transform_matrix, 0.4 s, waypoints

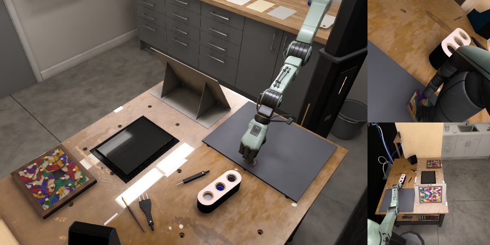R -294 687 41, 0 0 -100, -39 92 0, 8, tips 20 36 149, 21 75 150, 8 52 90, -13 49 80. Base. Camera -849 1346 1027, 62 -36 -69, -50 -86 0
matrix: -0.921 -0.389 0.002 -0.294 -0.389 0.921 -0.003 0.687 -0.001 -0.003 -1.000 0.041; gripper: 0.008; thumb: 0.020 0.036 0.149; index: 0.021 0.075 0.150; middle: 0.008 0.052 0.090; ring: -0.013 0.049 0.080
base: 0.000 0.000 0.000

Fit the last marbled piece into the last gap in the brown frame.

matrix: -0.921 -0.389 0.001 -0.294 -0.389 0.921 0.000 0.687 0.000 -0.001 -1.000 0.038; gripper: 0.000; thumb: 0.020 0.044 0.149; index: 0.022 0.065 0.151; middle: 0.008 0.052 0.089; ring: -0.013 0.049 0.079
